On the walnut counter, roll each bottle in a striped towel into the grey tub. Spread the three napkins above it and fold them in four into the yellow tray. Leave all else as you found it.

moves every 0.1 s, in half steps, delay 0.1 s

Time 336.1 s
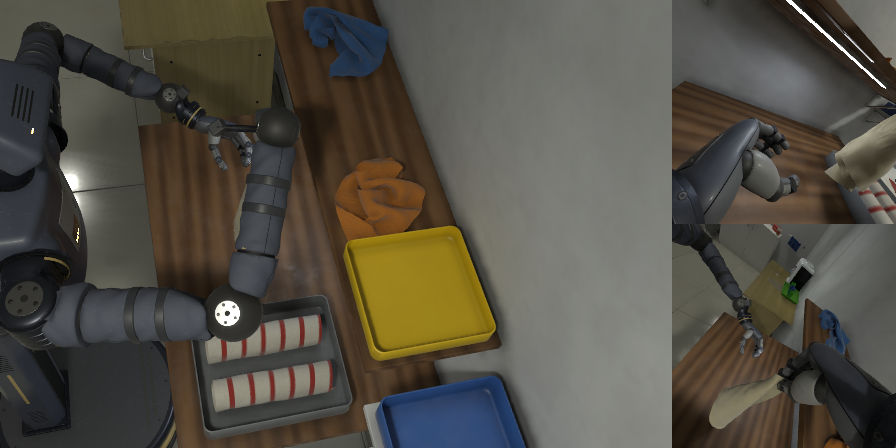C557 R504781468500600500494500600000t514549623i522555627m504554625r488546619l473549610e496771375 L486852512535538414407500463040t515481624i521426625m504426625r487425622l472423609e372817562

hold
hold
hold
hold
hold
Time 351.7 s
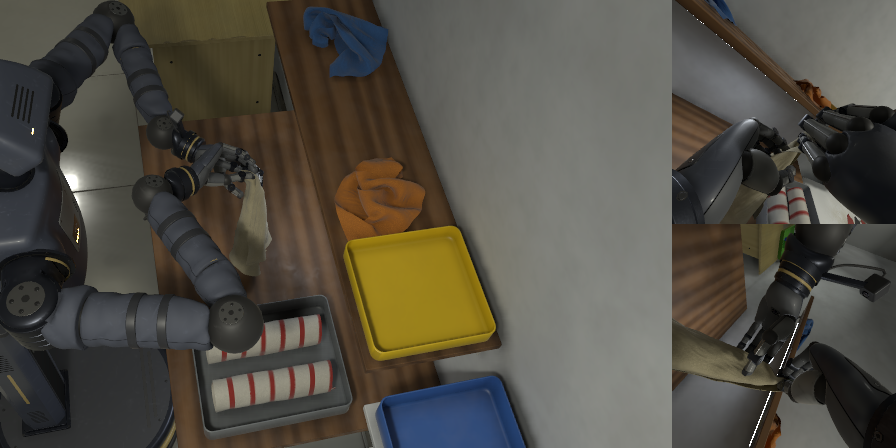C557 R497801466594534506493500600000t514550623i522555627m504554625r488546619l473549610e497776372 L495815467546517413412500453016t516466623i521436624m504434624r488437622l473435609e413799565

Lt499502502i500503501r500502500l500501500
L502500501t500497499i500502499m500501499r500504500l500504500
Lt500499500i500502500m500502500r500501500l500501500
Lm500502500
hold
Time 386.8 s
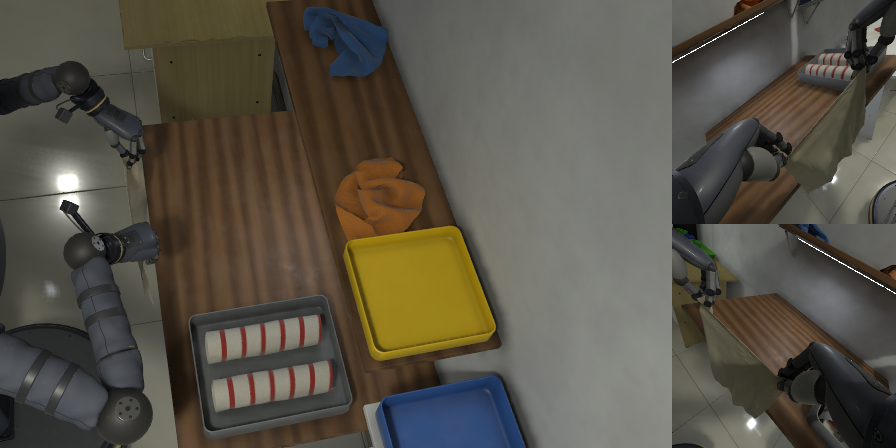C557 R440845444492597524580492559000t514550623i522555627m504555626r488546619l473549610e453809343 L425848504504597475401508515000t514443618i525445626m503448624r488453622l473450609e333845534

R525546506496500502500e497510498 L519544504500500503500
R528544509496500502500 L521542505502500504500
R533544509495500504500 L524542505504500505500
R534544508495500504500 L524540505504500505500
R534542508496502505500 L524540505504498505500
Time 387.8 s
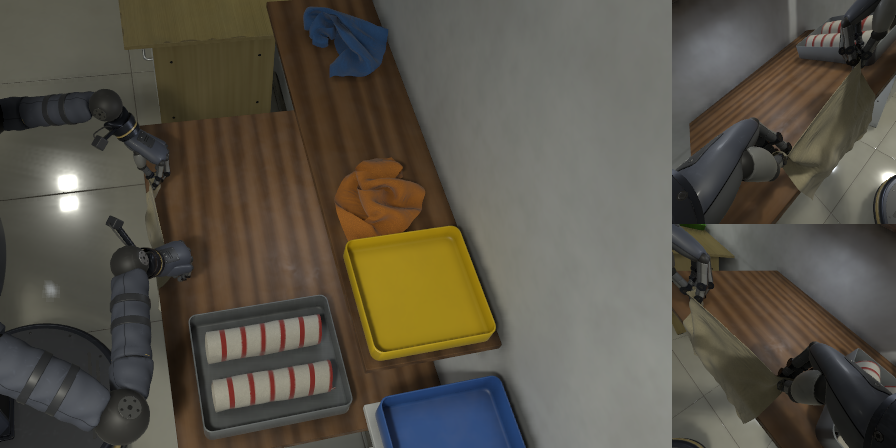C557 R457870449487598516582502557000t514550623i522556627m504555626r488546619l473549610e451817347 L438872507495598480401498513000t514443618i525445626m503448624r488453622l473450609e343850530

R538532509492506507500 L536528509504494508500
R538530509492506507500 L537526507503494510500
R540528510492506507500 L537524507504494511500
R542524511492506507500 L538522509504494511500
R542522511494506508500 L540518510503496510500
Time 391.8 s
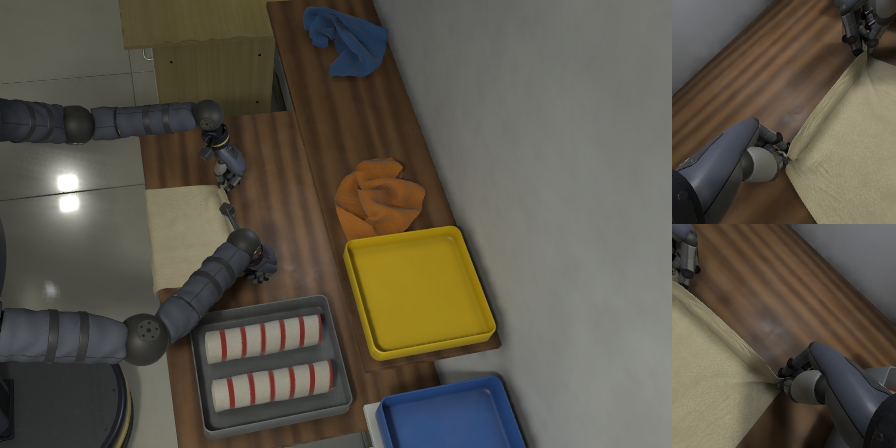C557 R497885459462592497579534551000t514550623i522556627m504555626r488546619l473549610e454815380 L477885517466593484406466508000t514443618i526445626m503448624r488453622l473450609e392842523

R512500504499500502500 L509500502500500503500
R515500503498500503500 L512500504500500503500
R516502505499500504500 L515500503501500506500
R521502505496498505500 L516500505501500506500
R518502506496498505500 L518502503501502506500
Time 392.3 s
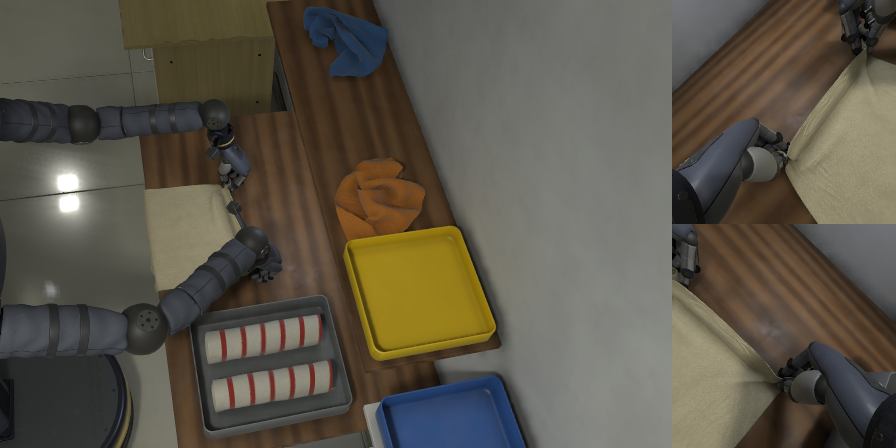C557 R500886460459591496578537550000t514550623i522556627m504555626r488546619l473549610e453815389 L480886518462591484408463508000t514443618i526445626m503448624r488453622l473450609e398839521

R515500506 L515502503
R512502504499500502500 L512500504500500503500
R509500502499500502500 L506500502
R504500501 L504500501
hold
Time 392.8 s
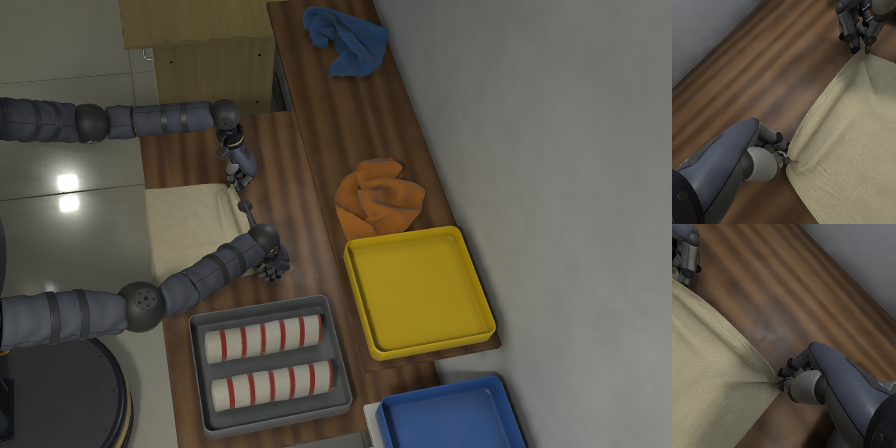C557 R504886461457590494577540550000t514550623i522556627m504555626r488546619l473549610e451813396 L483886518459590485409460509000t514443618i526445626m503448624r488453622l473450609e402836520

hold
hold
hold
hold
hold
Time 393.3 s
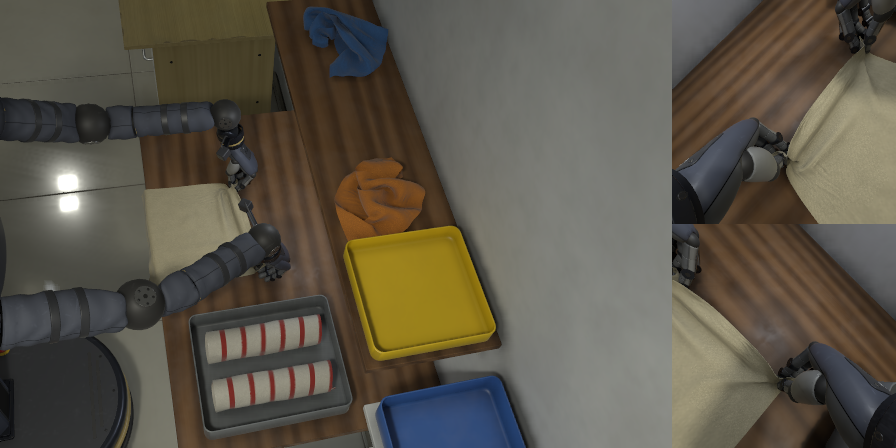C557 R504886461457590494577540550000t514550623i522556627m504555626r488546619l473549610e451813397 L483886518459590485409460509000t514443618i526445626m503448624r488453622l473450609e402836520

hold
R503500500 L502500501
R504500501502500497500 L504500501500500497500
R506498502504500495500 L507498500501500496500
R507500500502502494500 L506498502502498494500
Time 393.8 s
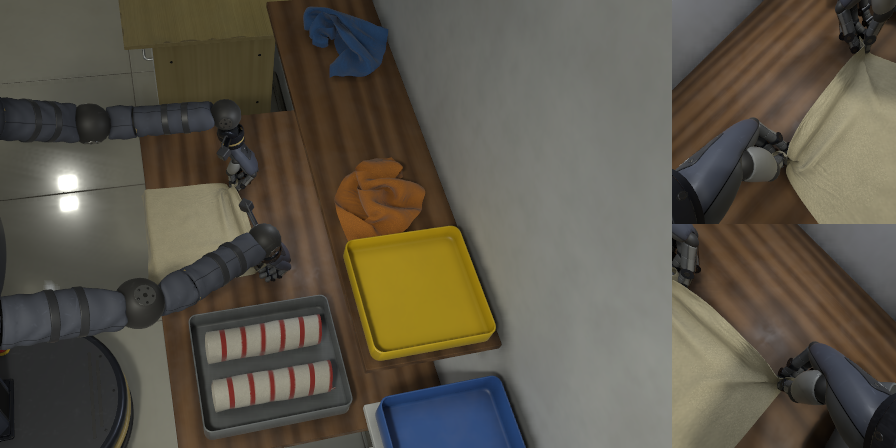C557 R505886461458591495577538551000t514550623i522556627m504555626r488546619l473549610e451814396 L484886519460591485408461509000t514443618i526445626m503448624r488453622l473450609e402836520

R510500500502502494500 L509498502500498493500
R510500500504502495500 L506500502500498493500
R507500500504502495500 L506500502499500494500
R504500501 L504500501501500496500
R503500500502500497500 L504498501500500497500
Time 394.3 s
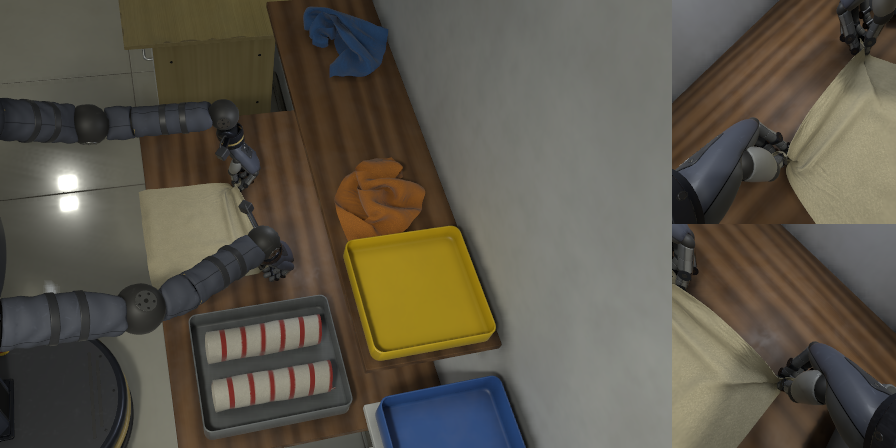C557 R507886462462593498580533550000t514550623i522556627m504555626r488546619l473549610e451814394 L485886519466593485406466508000t514443618i526445626m503448624r488453622l473450609e401837520

R503498500501500498500
L500500500
hold
hold
hold
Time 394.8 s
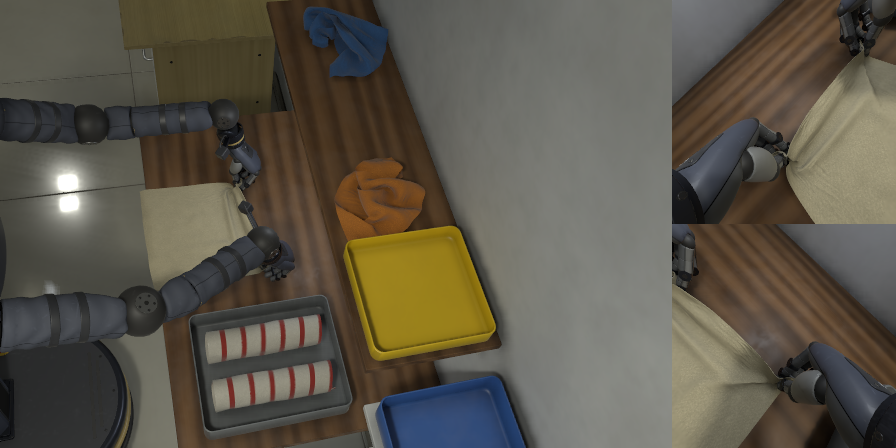C557 R507886462463593499580532551000t514550623i522556627m504555626r488546619l473549610e452814394 L486886519466593484406467508000t514443618i526445626m503448624r488453622l473450609e401837520

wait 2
Rt505527485i497478490m500491495r500502501l500501500 Lt504486492i494519492m501507497r500499500l499499500
R498500499t503511494i498487494m500496497r499506502l499505500 Lt503500499i495511495m501502499r500495500l499495500
Rt501492500i498500498m500502499r499509502l499509500 Lt502516505i496501498m501495500r500490500l499490501
Rt501485502i498503499m500504500r500509501l500510500 Lt502522506i498497499m501493501r500489500l500492500
Rt502483502i499503499m500504500r500508501l501506500 Lt502526508i497496500m502492502r500493500l500495500
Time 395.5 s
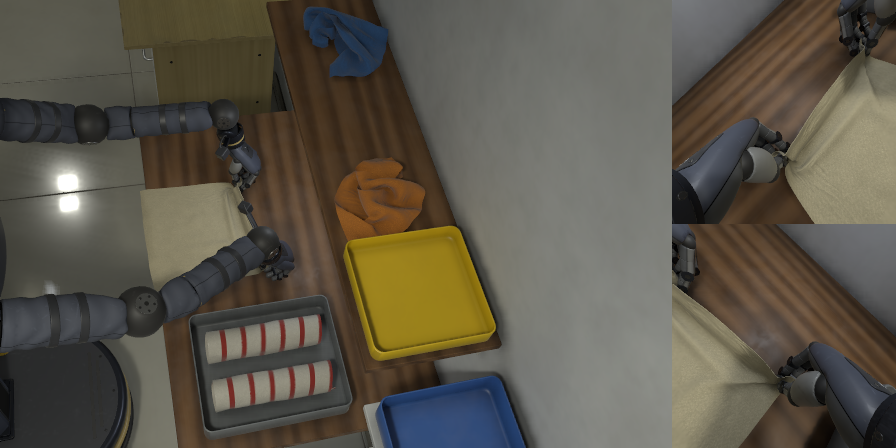C557 R507886461463593499580532551000t514543623i521557626m504557625r488555621l472558609e452814393 L486886519466593484406467508000t514443616i524443625m503447623r488444621l472442610e401837520

Rt501487502l500504500 Lt502531509i497497500m502492502l500497499
Rt500496500 Lt500517504i498499500m501496501
Rt500501500m500499500 Lt500501500i499500500m500500501
Rt500501500i500501500m500501500r500501500l500502500 Li500499500m499500500r500498500l500498500
R498498499m500501500l500501500 L500498500t499495499
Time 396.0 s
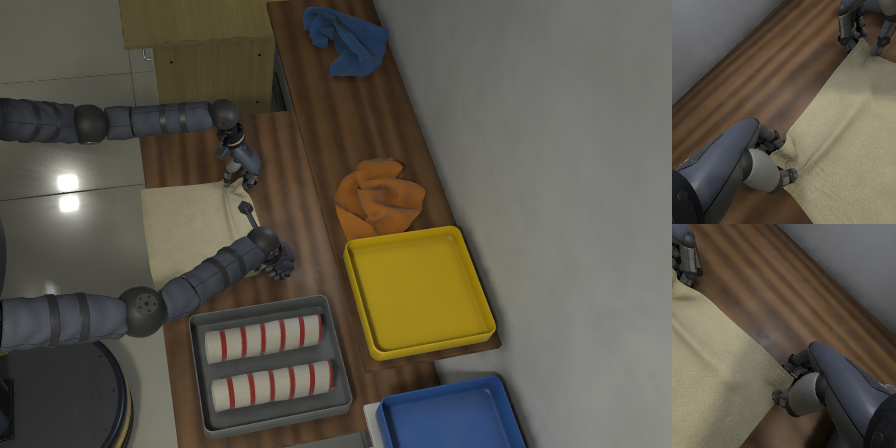C557 R507886461463593499580533550011t515533624i521559625m504559625r488560622l472562609e452814393 L486886519466593484406467508014t516469625i521441625m504440626r488440622l472439609e401837520

R497498498t500498500i500503500m500503500r500503500l500503500 L499498502t499500499i500497500m500498499r500497500l500496500
R496498495
R495498494t500496500i500505500m500505500r500505500l500505500 L499498502t500504500i500496500m500495500r500496500l500495500
R495498494 L499496502
R495498494t500495500i500505500m500505500r500505500l500504500 L498496503t500504500i500495500m500495500r500495500l500496500
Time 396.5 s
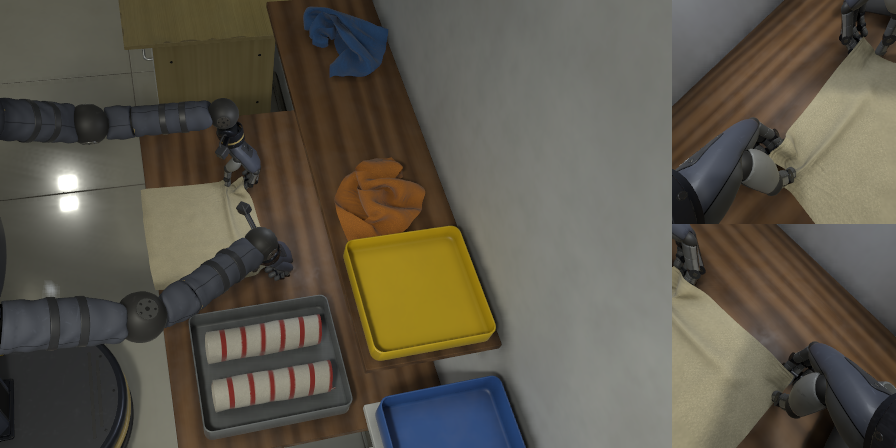C557 R506885460463593498580532551020t515530624i521564625m504565625r488565622l472567610e453814390 L486885520466593484406467508020t515471624i521436625m504435625r487435622l472433609e401837520

R495498496 Lt500503500
R495498496t500496500i500503500m500503500r500503500l500503500 Lt500504500i500496500m500497500r500496500l500497500
R498498496 L499498502r500498500
R498498496i500502500l500502500 Ll500498500
Rr500501500 Lm500499500
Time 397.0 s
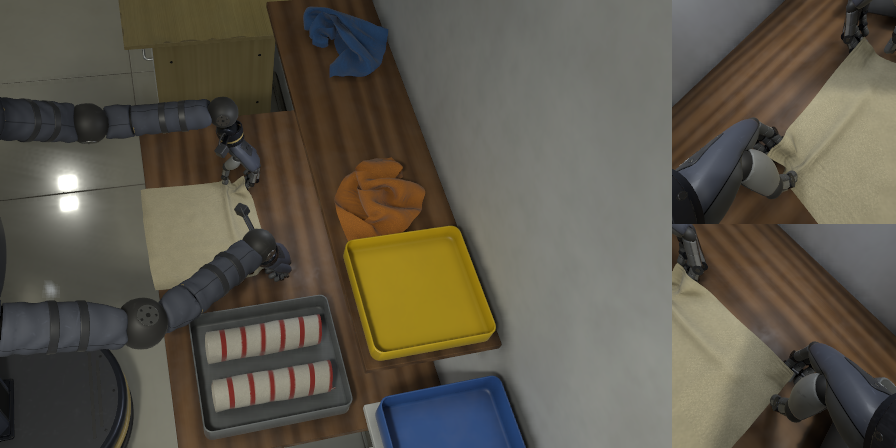C557 R505885459463593499580532550029t515525624i521569625m504569625r488569622l473571610e453815387 L485885520466593484406467508029t515475624i521431625m504431625r487431622l472429609e401837521

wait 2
Ri500499500
hold
Rt500503500i500501500m500499500r500494500l500495500 Lt501498500i500501500r500505500l500506500
R500500503t500507499i500498500m500498500 L503500500t501492499i500504500m500502500
R501500506t500501500i500501500m500499500r500496500 Lt500498500i500501500m500501500
R502502507t501508498i500495499m500497499r500498500l500497500 L506500499t501490497i500505498m500504499r500502500l500502500
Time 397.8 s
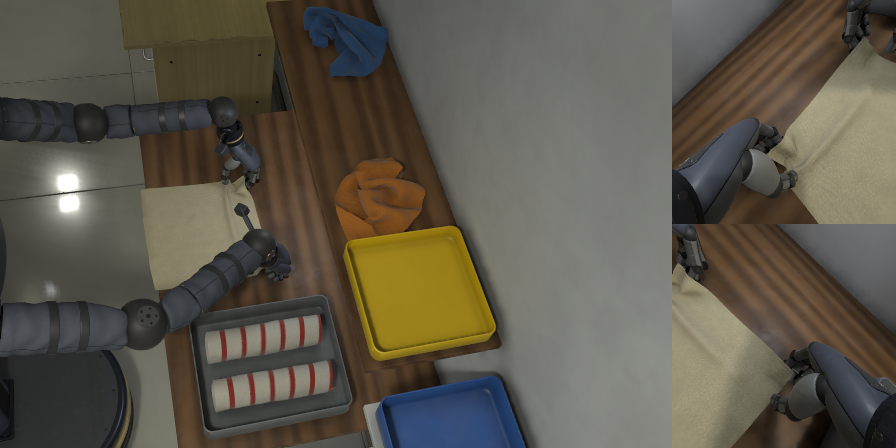C557 R505885460463593499580533551024t515529624i521568625m504568625r488565622l473567610e453815388 L486885520466593484406467508024t515471624i521433625m504431625r487435622l472433609e401837520

R502502507t500501500i500498500m500496500l500499500 L506502499t500499500i500503500m500503500
R502502507i500497500 L506502499i500503501m500504501
R502500507t499501501i500498501m500496500r500497500l500497500 L506502499t500497500i500501500m500501500r500502500l500501500
R502500507i500497501m500497500 L507500500t499501501i500502500m500503500r500502500l500502500
R504500508t500503500i500496500m500495500r500496500l500496500 L506500499t499498501i500505500m500505500r500505500l500504500
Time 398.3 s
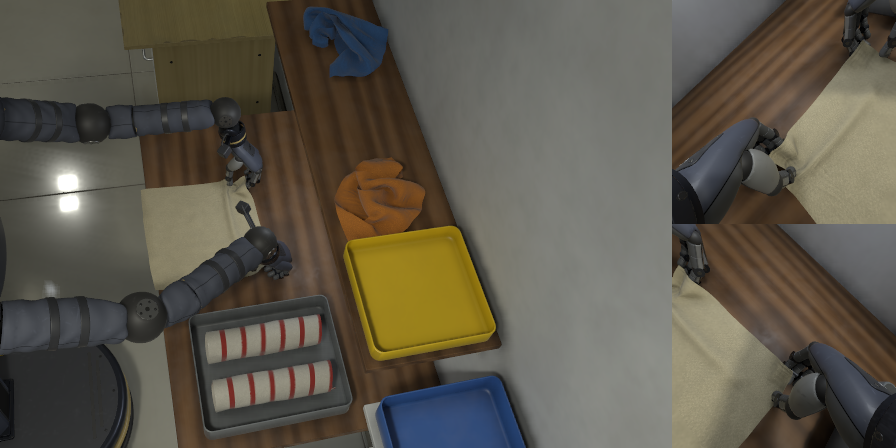C557 R506885461463593499580533551017t515532624i521565625m504562625r488562622l473564610e452814392 L487886520466593484406467508016t516467623i521437625m504436625r487437622l473435609e403836519

R504502508t500503500i500494500 L504500501i500503500l500504500
R502502507t500504500i500494500m500495500r500496500l500496500 L504502501t500496500i500505500m500505500r500504500l500504500
R502500504t500504500i500495500m500497500 L504500501t500496500i500502500m500502500r500503500l500504500
R500500503t501508497i500495498m500497499r500494500l500494500 L504500498t501490497i500505499m500503499r500505500l500505500
Rt502516494i499492497m500495498r500494500l500494500 Lt500498500i500502500m500502500r500501500l500501500
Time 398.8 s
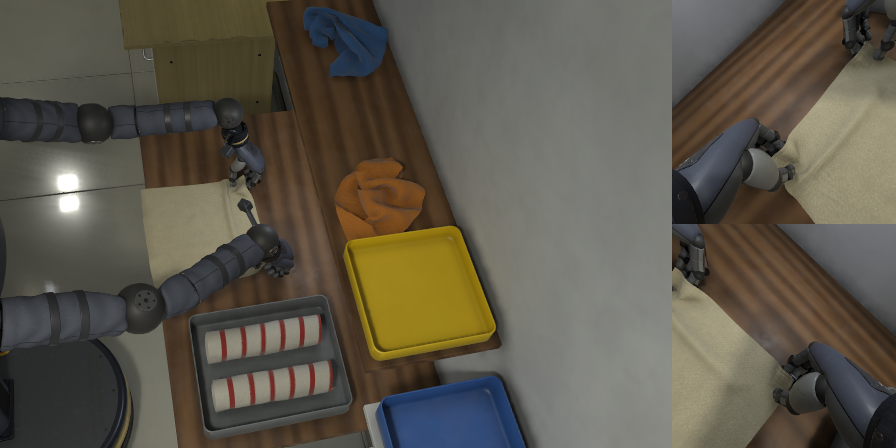C557 R507886463463593499580533550006t515536624i521558626m504557625r488557622l473559610e451814395 L488886520466593484406467508007t515465624i521442625m504442625r487443622l473441609e404835519

Rt501515494i499492497m500495498 L500500500t501494498i500504499m500503499r500504500l500504500
Rt501515494i499492497m500496498 Lt500502501i500501500m500503500r500504500
R500500500t503524488i499485493m501494497 Lt500499501i500503500m500505500r500505500l500505500
R502500501t504526486i499483493m501493497 L500500500r500506500l500505500
Rt504527486l500499500 Lt500497500i500504500m500505500l500505500
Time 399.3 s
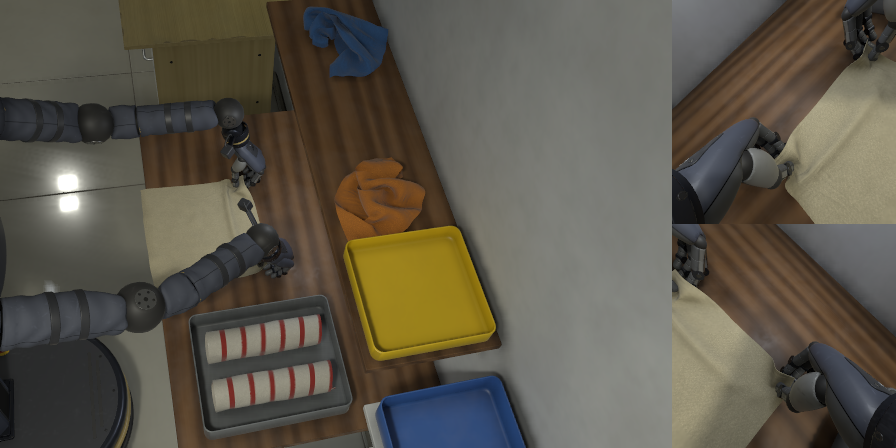C557 R507886463463593499580533551000t515544622i520556625m504552624r488551622l473553610e451814396 L489886520466593484406467508000t515460624i521446625m504447625r487450622l472447609e404835519

Rt505527485i501482492m500493497r500499500 Lt500495500i500505500m500505500
Ri502481492m500492497l500498500 Lt500494500m500505500
Rt504527485i500480491r500498500 Lt500493499i500506498
Ri495482492m501492496 Lt501487495i499509497m501505498
Rr500498500l500499500 Lt502473488i498516493m501509495
